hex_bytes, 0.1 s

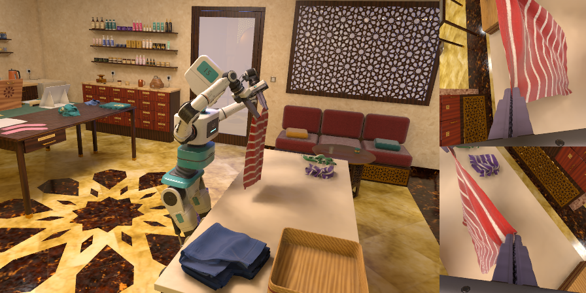R 218 348 1699, 62 77 15, 46 -21 -86, 2. L 299 349 1934, 35 74 -57, -78 57 26, 2. Base. Camera 857, 1 30 95, 100 -5 0

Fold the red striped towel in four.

7F17E97ED80A7EF803FB38078207EC7F77EA7FBFA0800800800
